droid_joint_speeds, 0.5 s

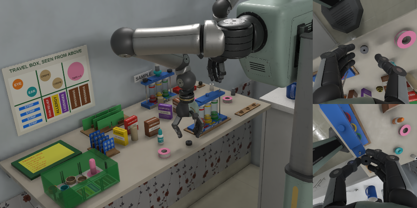R joints 120 21 -125 127 -55 9 -145, 402 -93 1103, 1 0 -100, 91 -42 1, 21, tips 0 -17 144, 23 11 145, 0 21 147, -23 13 145. L joints 91 39 -125 131 -62 -20 56, 333 183 964, 0 0 -100, 50 87 0, 49, tips 0 34 145, 23 -32 147, 0 -32 147, -23 -33 147. Torso joints 900. Base. Camera -643 1193 1759, 68 -59 -42, -68 -73 -6

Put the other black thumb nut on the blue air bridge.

[0.03, -0.04, 0.02, 0.04, 0.01, 0.02, -0.31, 0.95, 0.000, 0.000, 0.000, 0.000, 0.000, 0.000, 0.000, 0.000, 0.000, 0.000, 0.000, 0.000, 0.00, 0.00, 0.00, 0.00, 0.00, 0.00, 0.00, 0.61, 0.000, 0.000, 0.000, 0.000, 0.000, 0.000, 0.000, 0.000, 0.000, 0.000, 0.000, 0.000, 0.000, 0.000, 0.000, 0.000]
